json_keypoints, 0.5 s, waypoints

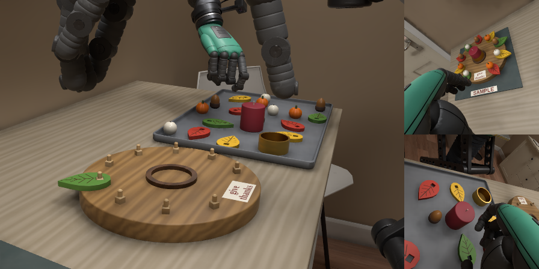R 415 -379 75, 0 0 -100, -58 81 0, 30, tips 16 16 107, 16 78 108, 6 43 74, -10 40 66, -21 39 60. L 440 269 232, 0 0 -100, -100 0 0, 96, tips 15 12 123, 21 -106 124, 4 -106 125, -13 -107 122, -28 -104 102. Base. Camera 416 530 282, 4 -95 -32, -100 -7 6
{"right": {"points": [414.9, -379.0, 195.0, 429.9, -399.5, 75.1, 400.8, -358.7, 74.9], "thumb": [15.6, 15.5, 107.0], "index": [15.8, 78.3, 107.9], "middle": [6.3, 43.2, 74.0], "ring": [-9.8, 39.9, 65.7], "little": [-21.5, 39.4, 59.7]}, "left": {"points": [440.4, 269.4, 352.0, 382.3, 269.3, 232.0, 498.3, 269.3, 231.9], "thumb": [15.1, 12.0, 123.1], "index": [21.1, -105.7, 124.2], "middle": [4.0, -106.2, 125.3], "ring": [-12.5, -106.9, 121.5], "little": [-28.1, -104.4, 102.2]}, "base": [0.0, 0.0, 0.000]}

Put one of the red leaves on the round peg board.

{"right": {"points": [385.4, -449.9, 157.1, 400.9, -471.1, 37.4, 370.1, -431.5, 36.9], "thumb": [15.0, 15.6, 107.7], "index": [15.6, 78.4, 107.9], "middle": [6.3, 43.3, 73.7], "ring": [-9.8, 39.8, 65.6], "little": [-21.1, 38.7, 59.0]}, "left": {"points": [440.2, 269.3, 352.0, 382.1, 269.2, 232.1, 498.1, 269.3, 232.0]}}
